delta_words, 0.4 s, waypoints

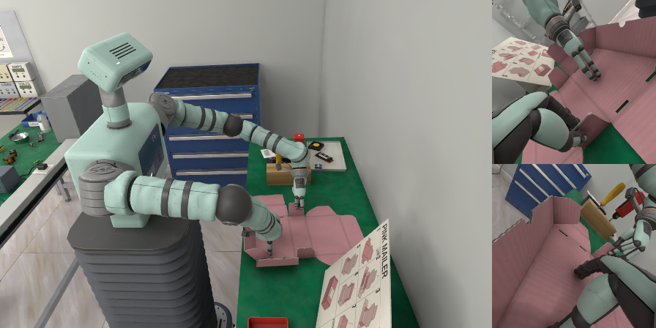R 46 902 869, 2 100 2, 32 -3 95, 81, tips 13 -8 102, 17 89 104, 3 90 105. L 148 867 1015, 0 100 0, -2 0 100, 0, tips 13 -30 104, 18 -40 105, 3 -41 104. Base. Camera 1745, -3 55 84, 100 6 0

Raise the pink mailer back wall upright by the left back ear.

R left 1 down 10 tipnear 1 tipleft 1t500502501i500500500m499501502 L right 1 down 1 tipaway 0 open 1t502481492i498513494m501504498 B500500500
